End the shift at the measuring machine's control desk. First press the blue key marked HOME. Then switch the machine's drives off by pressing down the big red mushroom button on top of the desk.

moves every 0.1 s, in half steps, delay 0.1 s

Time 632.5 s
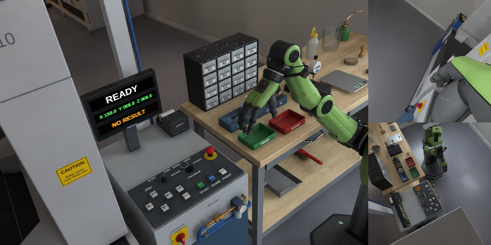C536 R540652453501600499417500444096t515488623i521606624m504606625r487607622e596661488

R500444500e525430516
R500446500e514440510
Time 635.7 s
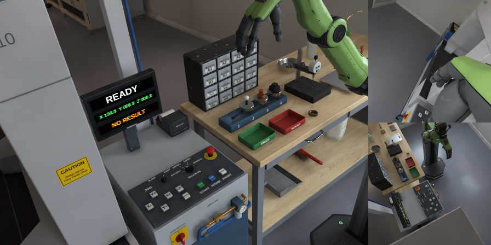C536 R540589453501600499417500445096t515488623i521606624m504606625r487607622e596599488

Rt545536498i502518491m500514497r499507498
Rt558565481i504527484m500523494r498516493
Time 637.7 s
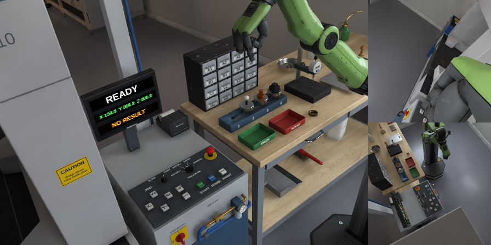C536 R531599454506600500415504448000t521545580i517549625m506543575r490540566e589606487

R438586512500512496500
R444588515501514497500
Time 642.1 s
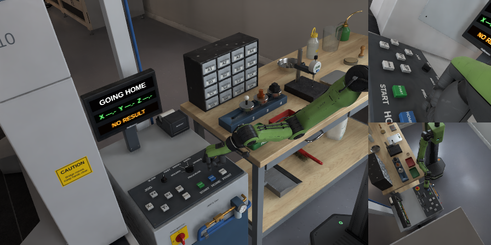C536 R497735498470595502405470511000t521545580i517548625m506544574r490540566e592723535

R494464581507520506500
R493478588504522505500
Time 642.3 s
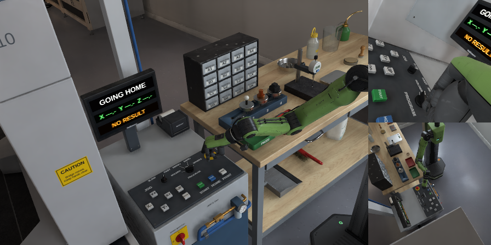C536 R496730506468595506407468516000t521545580i517548625m506544574r490540566e591720541

R494488586504522505500
R495494555
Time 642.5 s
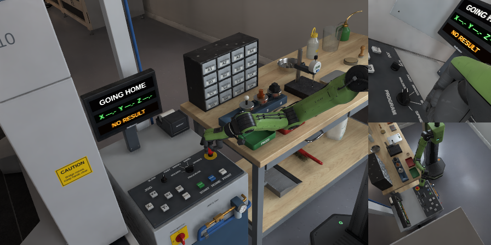C536 R496728516467594510409466523000t521545580i517548625m506544574r490540566e591717547

R499496520
R501498502
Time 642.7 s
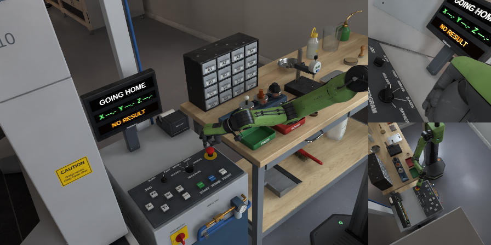C536 R495728520467593512410465526000t521545580i517548625m506544574r490540566e592716548

R500498500500500500500
hold
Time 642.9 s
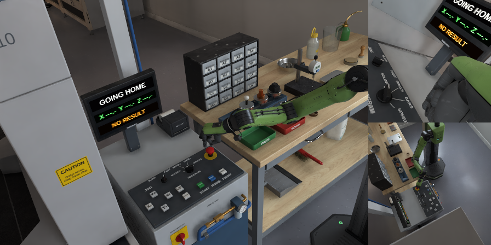C536 R495728520467593512410464526000t521545580i517548625m506544574r490540566e592716548

hold
hold
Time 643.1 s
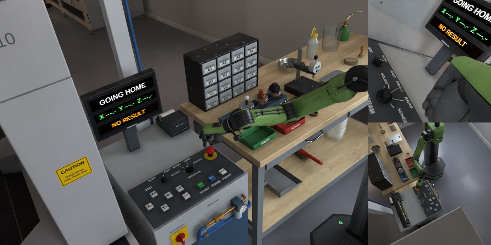C536 R495728520466593512410464526000t521545580i517548625m506544574r490540566e592716548

hold
hold
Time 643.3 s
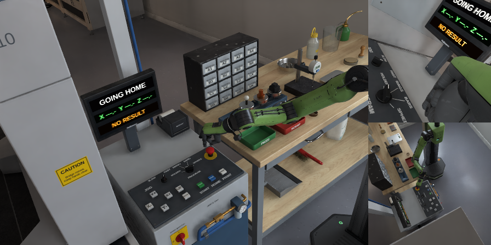C536 R495728521466593512410464526000t521545580i517548625m506544574r490540566e591716548

hold
hold
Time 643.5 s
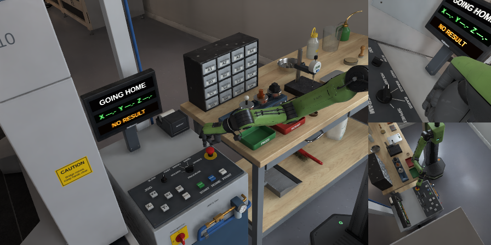C536 R495728520466593512410464526000t521545580i517548625m506544574r490540566e591716548

hold
hold
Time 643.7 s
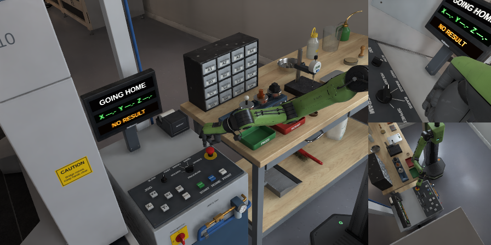C536 R495728521466593512410464526000t521545580i517548625m506544574r490540566e591716548

hold
hold
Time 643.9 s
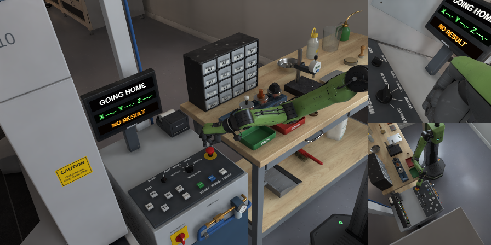C536 R495728520466593512410464526000t521545580i517548625m506544574r490540566e591716548

hold
hold
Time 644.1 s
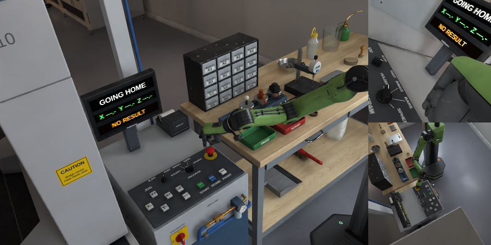C536 R495728521466593512410464526000t521545580i517548625m506544574r490540566e591716548

hold
hold
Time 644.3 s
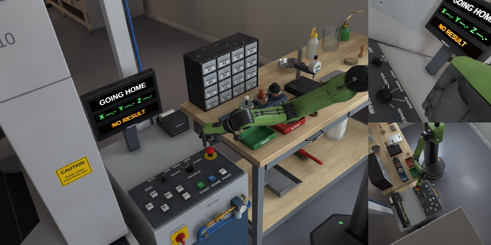C536 R495728520466593512410464526000t521545580i517548625m506544574r490540566e591716548

hold
hold
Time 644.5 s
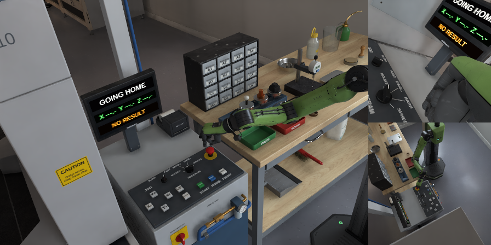C536 R495728520466593512410464526000t521545580i517548625m506544574r490540566e591716548

hold
hold
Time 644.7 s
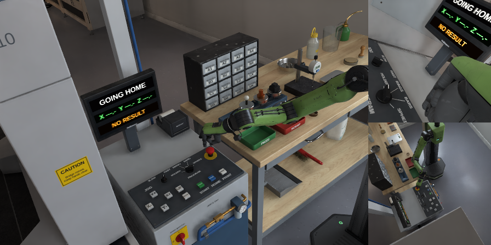C536 R495728520466593512410464526000t521545580i517548625m506544574r490540566e591716548

hold
hold
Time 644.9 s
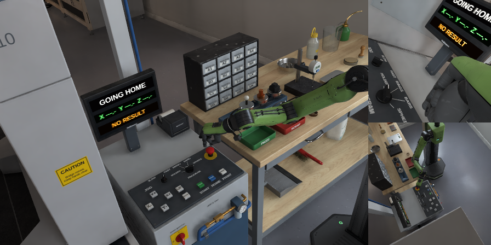C536 R495728520466593512410464526000t521545580i517548625m506544574r490540566e592716548

hold
hold
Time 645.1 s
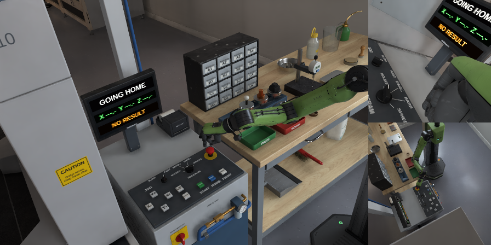C536 R495728520466593512410464526000t521545580i517548625m506544574r490540566e592716548

hold
hold
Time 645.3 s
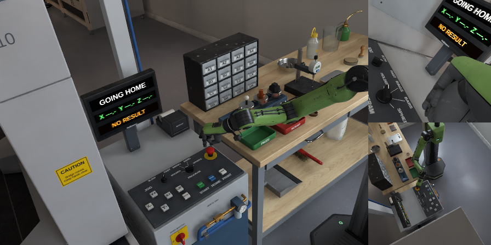C536 R495728520466593512410464526000t521545580i517548625m506544574r490540566e592716548

hold
hold
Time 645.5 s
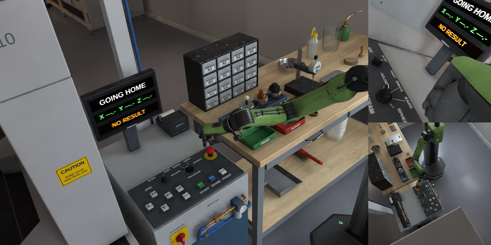C536 R495728520466593512410464526000t521545580i517548625m506544574r490540566e592716548

hold
hold
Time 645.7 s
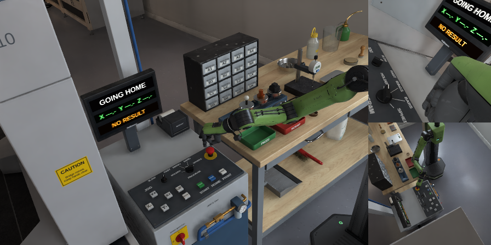C536 R495728520466593512410464526000t521545580i517548625m506544574r490540566e592716548

hold
hold
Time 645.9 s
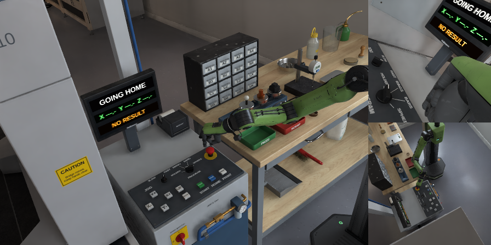C536 R495728520466593512410464526000t521545580i517548625m506544574r490540566e592716548

hold
hold
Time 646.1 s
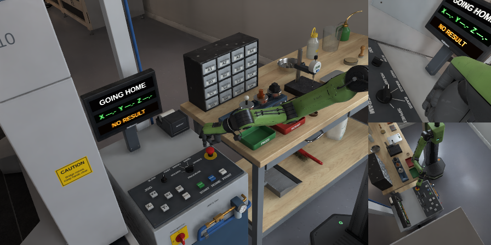C536 R495728520466593512410464526000t521545580i517548625m506544574r490540566e591716548

hold
hold
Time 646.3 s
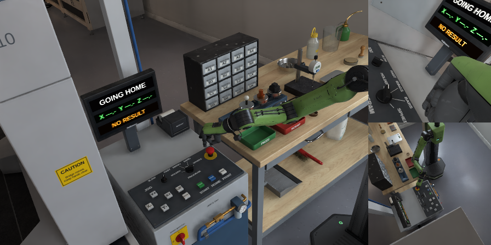C536 R495728520466593512410464526000t521545580i517548625m506544574r490540566e591716548

hold
hold
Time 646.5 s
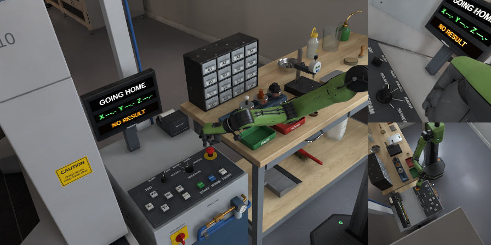C536 R495728520466593512410464526000t521545580i517548625m506544574r490540566e591716548

hold
hold
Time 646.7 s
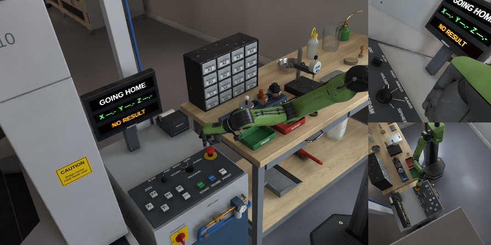C536 R495728520466593512410464526000t521545580i517548625m506544574r490540566e591716548

hold
hold
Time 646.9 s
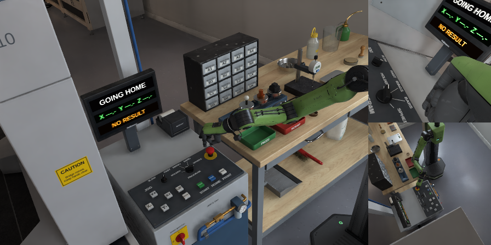C536 R495728520466593512410464526000t521545580i517548625m506544574r490540566e591716548

hold
hold
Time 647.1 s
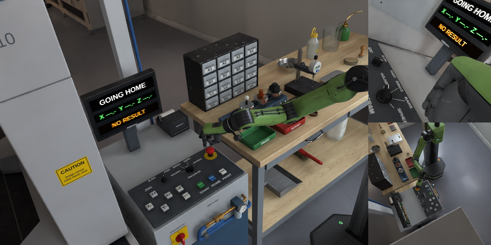C536 R495728520466593512410464526000t521545580i517548625m506544574r490540566e591716548

hold
hold
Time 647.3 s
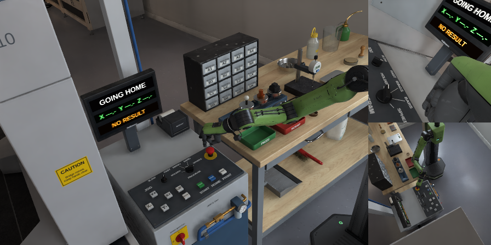C536 R495728520466593512410464526000t521545580i517548625m506544574r490540566e591716548

hold
hold
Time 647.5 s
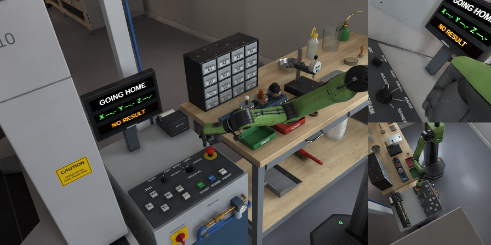C536 R495728520466593512410464526000t521545580i517548625m506544574r490540566e591716548

hold
hold
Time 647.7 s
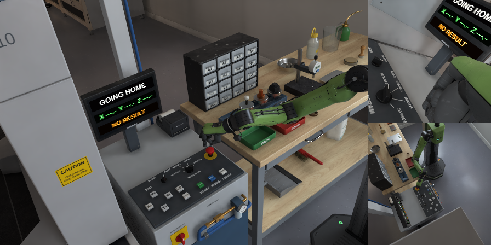C536 R495728520466593512410464526000t521545580i517548625m506544574r490540566e591716548

hold
hold
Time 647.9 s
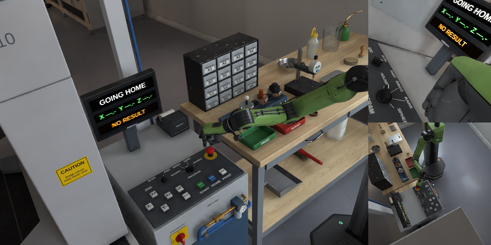C536 R495728520466593512410464526000t521545580i517548625m506544574r490540566e591716548

hold
hold
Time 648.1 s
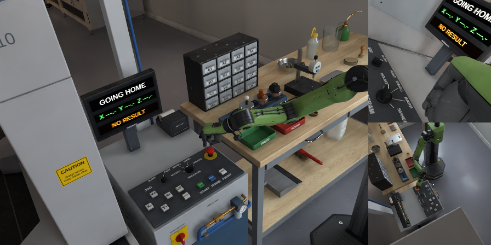C536 R495728520466593512410464526000t521545580i517548625m506544574r490540566e591716548

hold
hold
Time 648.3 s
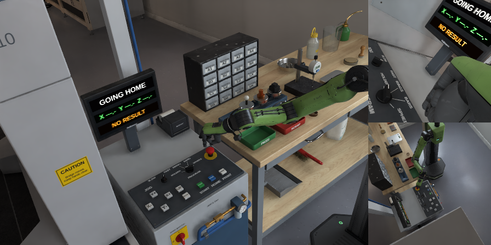C536 R495728520466593512410464526000t521545580i517548625m506544574r490540566e591716548

hold
hold
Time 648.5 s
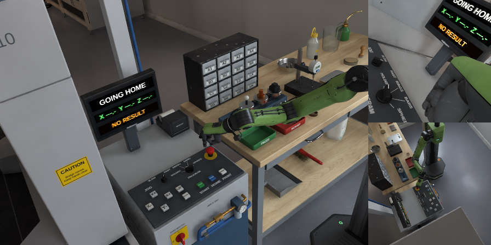C536 R495728520466593512410464526000t521545580i517548625m506544574r490540566e591716548

hold
hold
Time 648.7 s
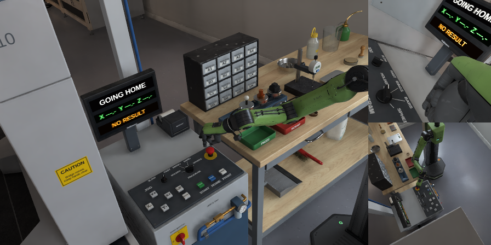C536 R495728520466593512410464526000t521545580i517548625m506544574r490540566e591716548

hold
hold
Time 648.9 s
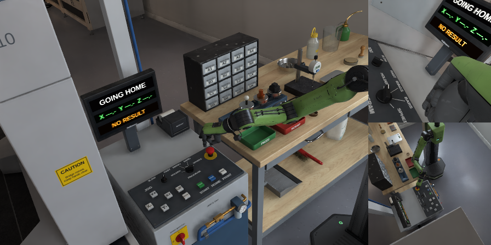C536 R495728520466593512410464526000t521545580i517548625m506544574r490540566e591716548

hold
hold
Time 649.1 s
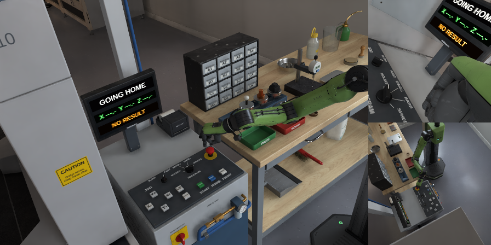C536 R495728520466593512410464526000t521545580i517548625m506544574r490540566e591716548

hold
hold
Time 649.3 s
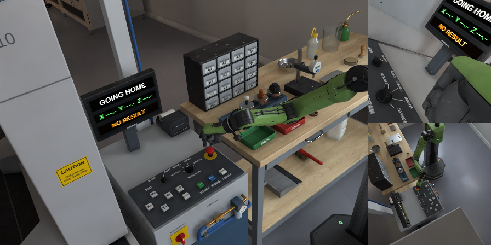C536 R495728520466593512410464526000t521545580i517548625m506544574r490540566e591716548

hold
hold
